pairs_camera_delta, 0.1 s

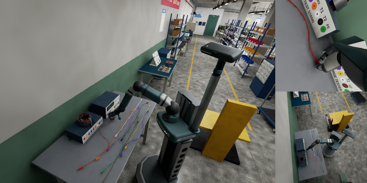R -290 313 1568, -6 66 75, -99 -11 2, 1, tips 15 35 124, 16 59 126, 6 45 63. Base. Camera 1108, 8 -86 -51

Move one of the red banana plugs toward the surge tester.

position x=+0 y=+0 z=+0 rotation rx=+0.0 ry=+0.1 rz=+0.0 grip=+5 thumb thumb_x=+1 thumb_y=-4 thumb_z=+0 index index_x=-1 index_y=+4 index_z=+0 middle middle_x=+0 middle_y=+0 middle_z=+0 | base forward=+0 left=+0 turn_left=+0.0
